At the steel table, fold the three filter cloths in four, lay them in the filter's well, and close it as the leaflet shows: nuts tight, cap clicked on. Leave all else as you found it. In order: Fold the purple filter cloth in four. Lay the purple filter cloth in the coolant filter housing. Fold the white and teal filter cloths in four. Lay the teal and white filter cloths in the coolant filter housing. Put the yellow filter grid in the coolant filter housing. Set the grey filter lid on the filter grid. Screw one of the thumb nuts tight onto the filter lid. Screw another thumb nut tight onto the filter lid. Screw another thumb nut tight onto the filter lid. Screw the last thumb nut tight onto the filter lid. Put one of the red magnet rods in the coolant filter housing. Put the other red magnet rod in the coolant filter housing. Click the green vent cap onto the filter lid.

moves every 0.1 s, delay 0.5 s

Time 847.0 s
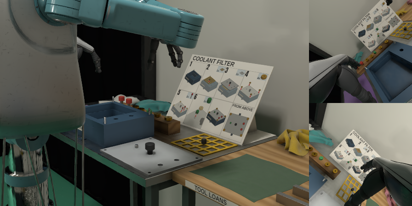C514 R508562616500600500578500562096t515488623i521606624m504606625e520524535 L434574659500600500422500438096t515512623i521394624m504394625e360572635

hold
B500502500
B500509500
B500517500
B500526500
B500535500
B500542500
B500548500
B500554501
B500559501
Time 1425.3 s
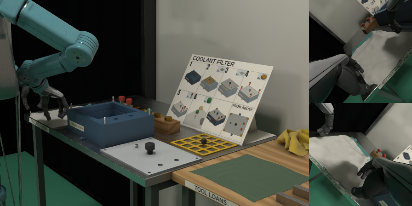C514 R400621666501600501572498570037t515521624i521573625m504573625e440547612 L368621707501600501415502447037t515479624i521427625m504427626e285569735

R502504498 L497503497500514500500
R501508499 L498507498499508500500
R500510499 L499510499499504500500
R500510500 L498511499500502501500
R500509500 L499509500
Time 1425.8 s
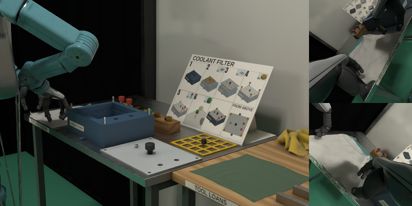C514 R402622666501600501572498570037t515521624i521573625m504573625e440547611 L367621706500600500404500471037t515479624i521427625m504427626e284564742

R500506500 L500505500500501500500
R500503500 L500503500
R500502500t501499501i500501501 L500502500
R500503500 L500502500
Rm500501501
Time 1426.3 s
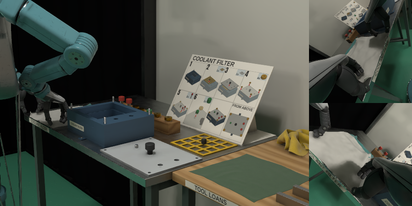C514 R402626665501600501572498570037t515521624i521573625m504573625e439549610 L366625705500600500401500485037t515479624i521427625m504427626e283562744

Rt501501500i500499500 Lt500497500i500502500m500501500
R501503500t502508499i500494499m500498500 Lt501493499i500504499m500502499
R502503501t502514497i500490498m500495499 Lt500496500i500505500m500505500
R503503502t502518496i499489497m500494498 Lt500495499i500503499m500502499
Rt502515497i499491498m500494499 Lt499500500i500500501m500501500
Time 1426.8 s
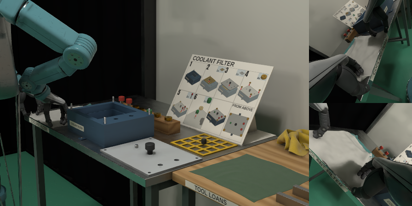C514 R402627665501600501572498570037t514521624i521573626m504573625e439549610 L366627704500600500401500486037t515479624i521427625m504427625e284562743

R501502501t501509498i500494499m500496500 Lt500501500i500501500m500501500
R501501501t500505499i500496499m500497500 Lt500498500i500502500
R502501502t500504499i500496499m500497500 Lt500500501i500502500
R502501502t500504499i500496499m500497500e501498504 Lt500497500i500504500m500504500
R502501502t500504499i500496500m500497500 Lt500496500i500504500
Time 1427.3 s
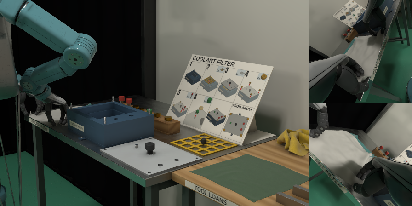C514 R403628666501600501572498570020t516532622i521565624m504569624e439549610 L365627704500600500401500486028t515474624i521431625m504430625e283562743

R502501502 Lt500495500i500505500m500509500
Rt500504499i500496499m500498500 Lt500496500i500505500m500504500
R502501501t500505498i500496499m500497500 Lt500497500i500505500m500504500
R502501502t500506498 Lt500496500i500505500m500504500
R503501502 Lt500496500i500505500
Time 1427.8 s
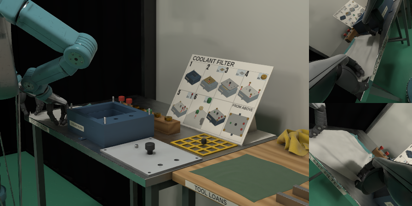C514 R404628667501600501572498570003t517542620i521557622m504562623e439549611 L366627704500600500401500486024t515473624i521434625m504433625e283562743

Ri500496499m500498500 L500500500t500496500i500505500m500504500
R502501501t500507498i500495499 Lt500496500i500506500m500505500
Lt500496500i500506500
Rm500498500 Lt500496500i500507499m500505500
Rt500508498i499494498 Lt500495500i500507499m500505500
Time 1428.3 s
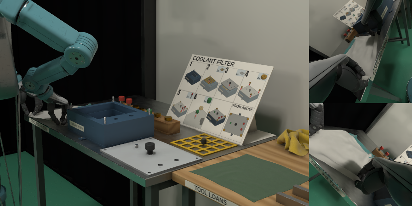C514 R404628668501600502572498570001t517541621i521556623m504559623e440548611 L366627704500600500401500486013t515467624i521440626m504439625e283562743

Rm500498500 Lt500495500i500507498m500505500
Ri499493498 Lt500494500m500505500
Rt500509497 Lt500493499m500505500
Ri500492498m500498500 Lt500494498i499504499m500501499
Lt501487495i498508497m500503498
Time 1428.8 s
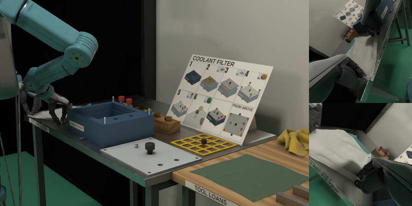C514 R405628668501600502572498570000t517542621i521556624m504557623e440548611 L366627704500600500401500486000t515461625i522448626m504446625e283562743

Ri500492497 Lt502481493i497513495m500504497
Rt500510496i500491497m500498499 Lt502480492i497514494
Lm501504498
hold
Ri499492497
Rt501511496m501498499
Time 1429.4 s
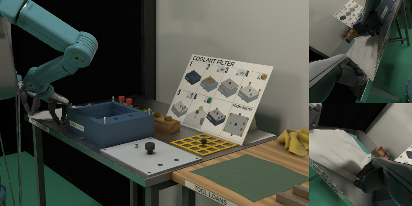C514 R405628668501600502572498570000t516542622i521556624m504556624e440548611 L365627704500600500401500486000t515459625i522449626m504452625e283562743

hold
R500502499
R500501499
R500500499
R500499500 L501499500
R501497500 L501497501
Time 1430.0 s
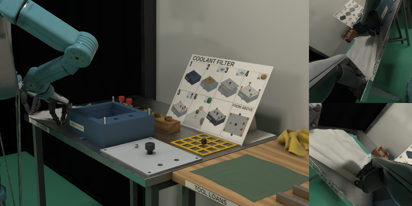C514 R405627668501600502572498570000t516542622i521555624m504555624e440548611 L366627704500600500401500486000t513458625i517450625m505452625e283562743

R502495501 L503493502500499500500
R503492503499500501500 L505491504500497501500
R504490504498500502500 L507489505499495502500e509499504
R505490504498500502500 L507488505499494502500
R505491503498500502500 L507488505500493502500
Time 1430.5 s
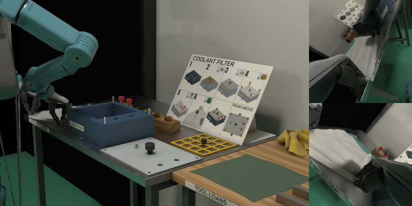C514 R405627668501600501572498570000t516542622i521556625m505555624e440548611 L366627704500600500401500486000t513458625i517450625m505452625e284562743

R504491503498500503500 L507489505500493503500
R503492503498500502500i499492497 L507491505500495503500
Re503493504 L504495503
R501499501 L501498501500499500500
hold
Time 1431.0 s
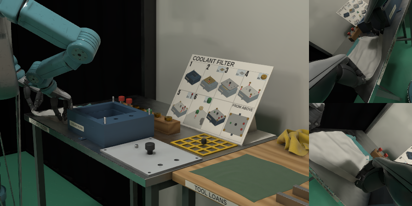C514 R407623670499600499572502570000t515542622i521555624m505555623e442545611 L368622707497600499402497478000t513458625i517450625m505452625e286562745

hold
hold
hold
R506493505498500502500 L508492506499497502500
R512486509496500504500 L517484512498493505500
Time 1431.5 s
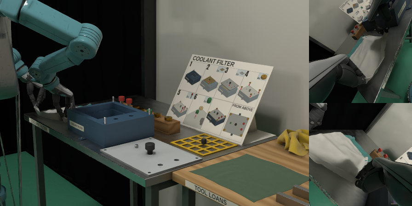C514 R408620671497600497572505570000t515542622i521555624m505555624e444541612 L371618708495600499404495472000t513458625i517450625m505452625e289562745

R515484511496500504500 L522480515498492506500
R515484511496500504500 L521481516498492506500
R516486512495500505500 L521484517498493506500
R517489513495500505500 L522488517498494506500
R518491514495500505500e505483507 L524491517497494506500e528494504
R518493515495500505500e504484509 L524493518497494506500
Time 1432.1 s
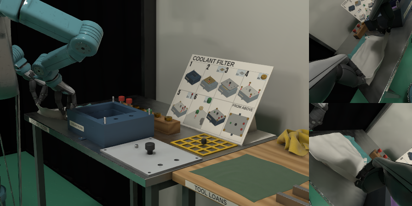C514 R410618672495600495572507570000t514542622i521555624m505555624e445538612 L373616710493600498405493469000t513458625i517449625m505452625e293562745

R519498516496500505500e502489509 L525499520497495506500
R520504516496500505500 L526506519497497506500
R522506516495500505500 L526510520497498506500
R521507516495500505500 L526511520497498506500
R518507515496500505500 L522513517497499505500
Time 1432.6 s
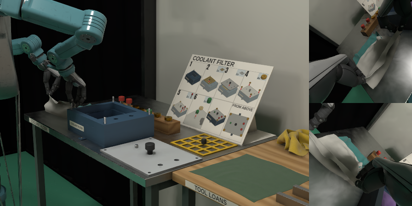C514 R419611679486598485570521568000t514542622i521555624m505555623e448529614 L385607720481598491412479457000t513458625i517449625m505452625e307561747

R515508512497500505500 L519515514497500504500
R513508510497500504500 L517517513498500504500
R513508509496500503500 L517517513498500504500
R511508509497500503500 L514518511498500504500
R508506507498500502500 L512516509
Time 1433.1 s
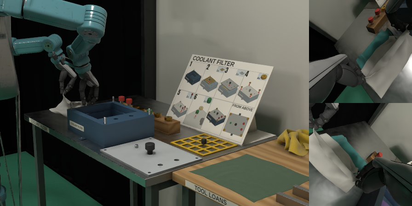C514 R429612687476594476568533566000t515542622i521555624m505555624e448526620 L398610730470594483419466453000t513458624i517449626m505452625e322559747

R504503503 L506510505
L502504502
L500501500
R500501500
hold
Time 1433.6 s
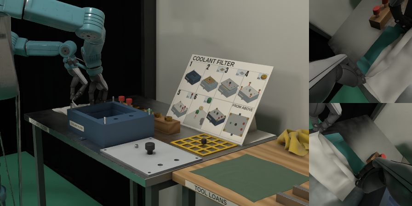C514 R435616692470591470565542563000t515542622i521555624m505555623e445528627 L406618736463590479422457455000t513458624i517449626m505452625e333557742

hold
hold
hold
hold
R501500501499500501500 L502501502499500501500
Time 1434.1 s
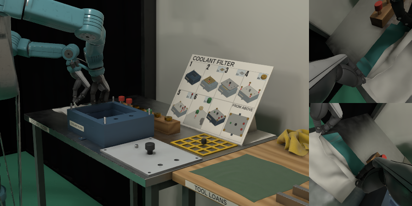C514 R437617693469590469564544563000t515542622i521555624m505555623e444529628 L408622738462590478422457455000t513458624i517449626m505452625e335557741

R502500502 L503503504499500502500
R503501502499500502500 L504504505499500503500
R503501502499500502500t502509497 L503504504499500502500
R502500502499500501500t502507498i500494498m500498500 L503502503499500501500t503487495i503510496m500501498
R502499501m500499500e499497504 L502500502t502495498i504504498m500498500
R502498501t501503499i500497499m499500500 L502499502t502506500i503493501m499491501
Rt501496501i500501500m499503501 L502499501t500502500i501498500m499495501
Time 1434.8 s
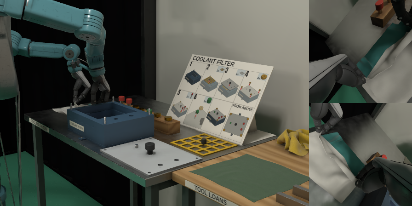C514 R437617694468589469564545562000t515542622i521555624m505555623e444529629 L409622739461589477423455455000t513458624i517449626m505452625e337556741

R501499501t500490502i500506501m500506501 L502500501t501508500i500492499m499492500
R502499502t500491502i500505501m500504501 L502499501t500503500i500498499m500498500
R502499502t500490501i500508500m500506500 L502499501t500508500i500493500m500493500
R501499501t500496500i500503500m500502500 L502499501t500502500i500498500m500497500
R501499501t500494500i500506500m500506500 Lt500507500i500493500m500492500
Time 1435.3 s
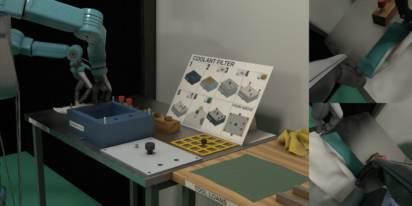C514 R438617695467588467563547562000t515542623i521555625m505556624e443528630 L410623741459588476424453456000t515458624i521448626m505449625e340555739

R501499502t500498500i500502500m500502500 L501499501t500502500i500498500m500498500
R501499502t500494500i500506500m500506500 L502499501t500507500i500493500m500493500
R502498502t500498500i500502500m500502500 L503499502t500502500i500498500m500498500
R505496504t500494500i500505500m500505500 L505497503t500507500i500493500m500493500
R507494506t500498500i500502500m500502500 L507495505t500502500i500498500m500498500
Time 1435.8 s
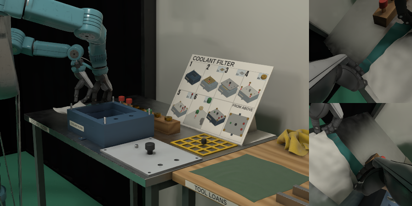C514 R439616695466588467563547562015t515532624i521562625m504562625e443528630 L411623741459588476424453456010t515466624i521441625m504441625e341554739

R507493508t500495500i500504500m500505500 L508495506t500507500i500494500m500494500
R507492508t500498500m500502500 L508495505t500502500i500498500m500498500
R504488507500497499500t500496500i500503500m500503500 L506488504501502499500t500505500i500495500m500495500
R501484506501494499500m500502500 L503481502501504498500t500502500i500498500m500498500
R498481506502493498500t501497500i500503500m500503500 L502478501501504498500t500504500i500496500m500497500
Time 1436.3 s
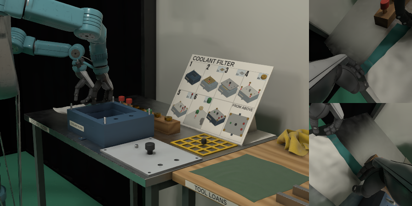C514 R440615697467588467563547562027t515526624i521568625m504568625e443528631 L413622742459588476424453456023t515472624i521434625m504434625e342553739

R498482504502494498500 L501479501501504498500i500498500
R499489503501496499500 L501487501
hold
R500500500 L500500500
hold
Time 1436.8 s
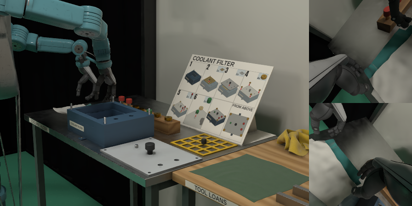C514 R443610700469589467561546565036t515521624i522572625m504572625e443526633 L416616744460589478422454458035t515478624i521428625m504427625e345550739

hold
hold
R497500503502495499500i500499500m500499500 L497500500500506498500i500499500m500499500
R494501505504489499500t500501500i499500500m500501500e501498500 L493500501500512496500t501501500
R493501506504487499500i500499500m500499500 L490501501501515494500i500499500
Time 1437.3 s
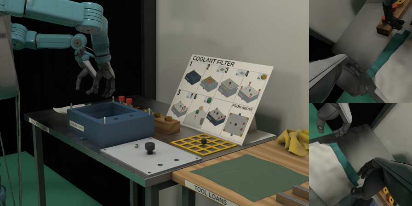C514 R443605702472590466558544569040t515520624i522575625m504575625e444523633 L416611745461590480420456460039t515481624i521426625m504426625e343549742

R493500506504487498500t499500500m500501500 L490501501501514494500t500502500i500499500m500499500
R493501506505487498500t500504500i500497500m500498500 L491501501500514495500i500499500e483501511
R494501505505488498500t500501500i500499500 L491501501500514495500i500499500m500498500
R494501505504488498500t500503500i500498500m500499500 L491500501500514495500t500501500i500499500
R493501506504487498500t500499500m500499500 L491501501500515495500t500501500i500499500
R493501506505487499500 L491500501500514494500i500499500
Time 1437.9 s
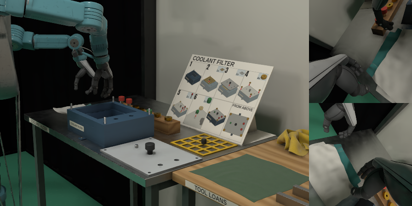C514 R441605703477592467549540577040t515520624i521574625m504575625e444523633 L414611745463592487412461472041t515481624i521425625m504425625e338551744

R493501505505488499500t500499500m500501500 L491501501500514494500t500501500i500498500m500499500
R494501505504488498500m500499500 L490501501500514495500t500501500i500499500
R493501506504487498500m500501500 L491501502500514495500t500502500i500499500
R493501506505487499500t500504500i500498500m500499500 L491501502500514495500i500499500
R493502505505487499500t500501500i500499500m500498500 L491501501500514495500
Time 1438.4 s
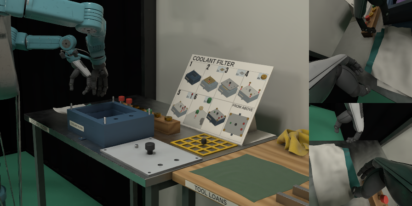C514 R438606706488595470533532589035t515522624i521572625m504573625e444523632 L410611746469595495405469493044t515483624i521424625m504423625e329552749

R494504507505487499500t500503500i500498500m500499500e498502502 L492503500499514495500
R494507509505487501500t500499500i500501500m500498500 L493505499497513495500m500499500
R495508510504486501500m500499500 L493506499497512495500
R495509510504485501500t500499500i500501500m500501500 L494507499497513495500
R495508510505486502500m500499500 L494507499497513496500
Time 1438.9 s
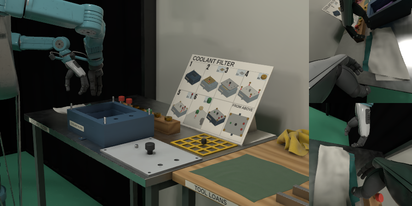C514 R434606710497597477509523597035t515522624i521571625m504573625e444525631 L405612747480598503404480521047t515484624i521422625m504422625e321553752

R495508510505486502500m500501500 L494507498496513496500
R495508510505485501500t500504500i500498500m500498500 L494506498497513495500
R495509510505485501500t500501500i500499500 L494506499497513495500
R495509510505486501500t500503500i500498500m500499500 L494506499497512496500
R495508510504486501500t500499500m500499500 L494507498497512496500t500501500i500499500
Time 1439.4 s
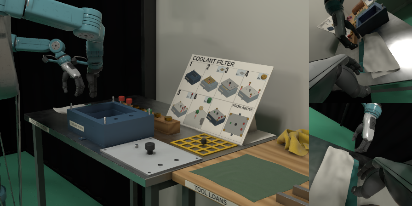C514 R431610715502599485484515598033t515523624i521571625m504571625e442529633 L402614746491599504411490545048t515485624i521422625m504421625e316553753

R496508510504485501500 L494507499497513496500
R496509510505486501500t500499500 L495507499497513496500
R497513509504489501500 L496510499497510497500
R498516506502492501500 L497513499498506498500
R498511503501495500500 L499510499
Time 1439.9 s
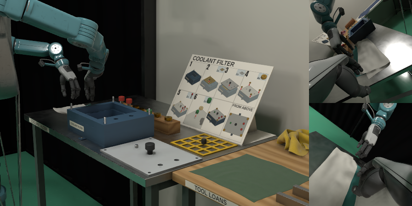C514 R429614720501600494461506592030t515525624i521570625m504570625e436537637 L399617746499600500422499563048t515485624i521422625m504421625e315554752

hold
L500500500500500500500
hold
hold
hold
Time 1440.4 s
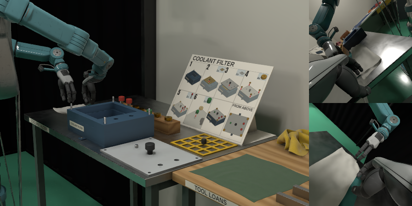C514 R426620725499600501439498580030t515524624i521569625m504569625e426544646 L396623745505600493438508578049t515486624i521421625m504421625e317556750

hold
R501505501 L499503500
R502509501 L498507500
R502511502 L498509501
R502510502 L498508501
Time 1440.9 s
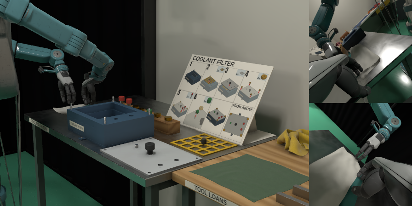C514 R426621725499600501438498578030t515524624i521569625m504569625e424544647 L396623744505600493438509578049t515486624i521421625m504421625e317557749

R500507501e486500512 L499506500
R500505500 L500504500
R500504499 L501503500
R498503499 L500503500
L500503500m501499500
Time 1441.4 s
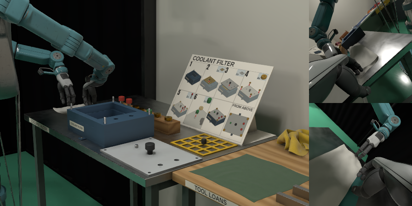C514 R427625726499600502438498579030t515524624i521569625m504569625e420545650 L396626745505600493438509578049t515486624i521421625m504421625e317557749

hold
Ri500501500 L502502501
L505502502
L507502503
L507502503m500499501
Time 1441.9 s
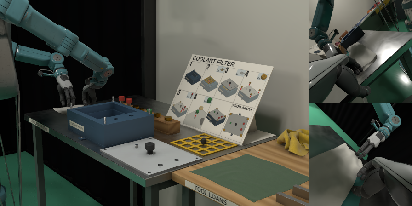C514 R427627726499600501438498578030t515524624i521569625m504569625e415545654 L396628745506600493438509578049t515486624i521421625m504421625e318558748

L506502503
L506502504m499498501
L506502503
L506502503
L507502503
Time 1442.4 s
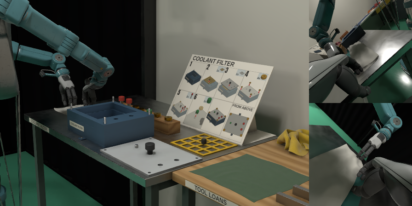C514 R427627726499600501438498579030t515524624i521569625m504569625e415545654 L398628746506600493438509578049t515486624i521421625m505421625e321558747

L506502503i499499501
L504502502
Lm500500501
hold
Ri499500501 Li500501500m500501500
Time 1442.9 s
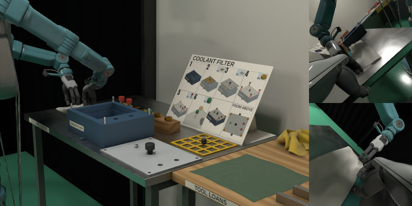C514 R427627726499600501438498579030t515524624i521569625m504569625e415545654 L401628747506600493438509578050t515486624i521421625m504420625e326557746

hold
Li500501499
hold
R501499500
R501496500 Li501500500
R501494500i501501499
R500493500i501500499 Lm500501500
R500490498t500498500i501502499m500503500 L499499501
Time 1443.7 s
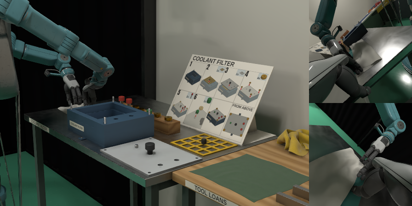C514 R427627726499600501438498578030t515524624i520569626m504569625e415545654 L403628748506600493438509578050t515486624i521421626m504420625e328556746

R499484493e528494477 L498493502
R499480490t500496500i500504500m500504500 L497482504
R498479489m500503500 L494471508
R498478489t500495500i500505500m500504500 L492464510e483487519
R498478489 L492462512
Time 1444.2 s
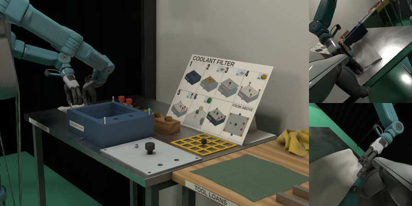C514 R427624726499600501438499578030t515524624i521569625m504569625e420545650 L403628748506600493438509578050t515486624i521421625m504420625e328556746

R499483492 L494471509
L497486504
R500499499 L499497501
hold
R500500500
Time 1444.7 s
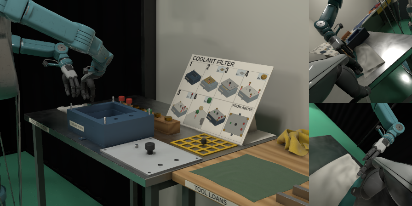C514 R426615721500600501438499579039t515520624i521574625m504574625e434541638 L401617751506600494438508578049t515486624i522421625m504421625e322553751

R499503498t500497500i500502500m500503500 L496498500500499501500
R496508496500501500500 L488494501501497501500
R495512494500502500500t500496500i500504500m500504500 L481491502502495502500
R494513493500502500500t500497500m500503500 L479489502502494502500
R495514492500502500500t500496500i500505500m500504500 L479490502502494502500
R495514493 L480490503502494502500
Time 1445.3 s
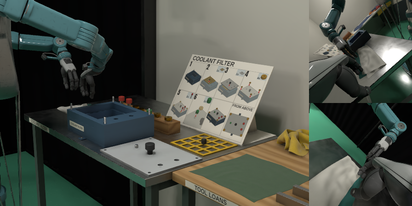C514 R426610719499600501438498579044t515518624i521576625m504576625e437538635 L399609753505600493438509578049t515486624i522421625m504421625e319550755

R495514493500502500500t500495500i500504500m500504500 L480490503502494502500
R495514493i500503500m500503500 L480490503502494502500
R496512495500501500500 L484493501501496502500
R498511498 L493496500
R499511499
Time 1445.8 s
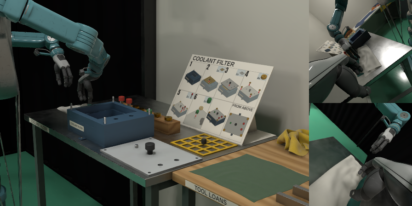C514 R424616716499600501440498580053t515513624i522581625m504581625e437541632 L390605754503600497431504573049t515486624i522421625m504421625e307548758

R500510500 L500500501500500500500
R500508500 L500500500
R500505500
R500503500
R500503500
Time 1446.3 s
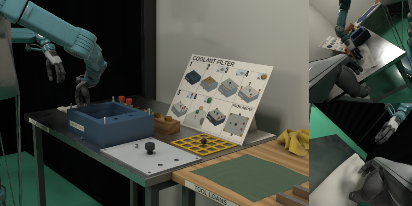C514 R422623713499600501442499582062t515508624i522585625m504585625e435545630 L381600755500600500426500567049t515486624i522421625m504421625e297545760

R500503500t501500500e500499502
hold
hold
Rm500501500
Rt500504500i499497500m500499500
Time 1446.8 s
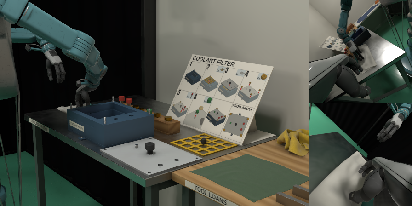C514 R422626713499600501442498582062t515508624i522585625m504585625e434547631 L381600755500600500426500567049t515486624i522421625m504421625e297545760

Rt500511500i499493500m500497500
Rt501517499i499489500m500495500
Rt501517499i500490500m500494500
Rt501519497i500489499m500491499
Rt500510498m500492499
Rt500504500m500494500
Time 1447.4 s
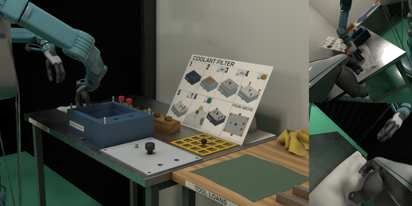C514 R422627713500600501442499582062t515508624i521585625m504585625e434547631 L381600755500600500426500567049t515486624i522421625m504421625e297545760

Rt500498501m500496500
Rt500497502i500500501
Rt500496501i500501501
Rt500493501i500504501m500502501
Rt499489501i500508500m500505501
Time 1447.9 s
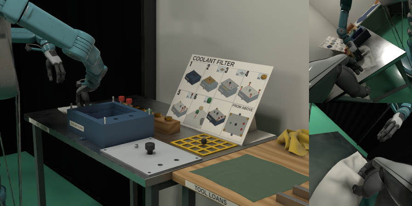C514 R422627713500600501442499581029t516529622i521570624m504576624e434547631 L381600755500600500426500567049t515486624i522421625m504421625e297545760

Rt499489501i500508500
Rt500489501i501507500m500504500
Rt500491501i500503500m500503500
Rm500503500
Rt500494500
Rt500501500m501500500
